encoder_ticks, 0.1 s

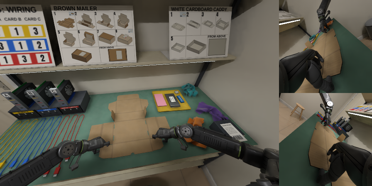R joints 17 63 -52 111 91 -33 -52, 379 -174 4, 7 20 -98, 33 92 21, 29, tips 13 10 91, 13 68 92, 5 36 62, -8 34 55, -18 33 50. L joints 16 63 -51 112 89 -33 -51, 377 173 3, 7 -19 -98, -33 92 -20, 29, tips 13 -11 91, 13 -68 91, 5 -37 63, -9 -33 55, -18 -32 50. Torso joints 751. Base. Head -8 40. Camera 136 -12 630, 75 -11 -65, -14 -99 0
2238,2765,1455,3316,3081,1678,1452,29,13,10,91,13,68,92,5,36,62,-8,34,55,-18,33,50,2228,2764,1462,3323,3057,1678,1470,29,13,-11,91,13,-68,91,5,-37,63,-9,-33,55,-18,-32,50,751,0,0,2048,1954,2507

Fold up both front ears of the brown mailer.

2248,2759,1449,3336,3039,1675,1503,29,13,11,91,13,69,91,5,36,62,-8,33,55,-18,33,50,2239,2755,1457,3341,3015,1672,1521,29,13,-11,91,13,-68,91,5,-36,62,-9,-33,56,-18,-32,51,751,0,0,2048,1954,2507
